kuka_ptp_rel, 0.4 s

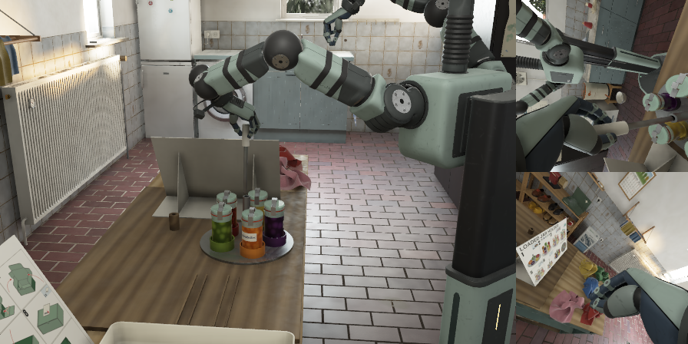R joints 139 2 57 42 63 -49 -67, 594 -49 566, 0 0 -100, 83 55 0, 0, tips 13 35 104, 20 42 105, 5 42 106, -8 35 51. L joints 151 51 -18 76 -57 -93 -123, 406 416 352, 33 -34 -88, 70 71 -1, 14, tips 12 -25 104, 20 -51 105, 5 -53 105, -9 -36 47. Torso joints 825. Base. Camera -843 1188 720, 80 -52 -31, -55 -84 0

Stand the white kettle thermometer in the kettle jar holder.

R: PTP_REL {A1 -0.02, A2 0.05, A3 -0.01, A4 0.00, A5 -0.02, A6 -0.01, A7 -0.03}
L: PTP_REL {A1 -1.79, A2 -0.32, A3 -1.60, A4 0.45, A5 -1.83, A6 2.35, A7 -1.19}
L: GRIP(0.2)
L: SET_thumb({thumb_x 0.9, thumb_y -0.4, thumb_z 0.2})
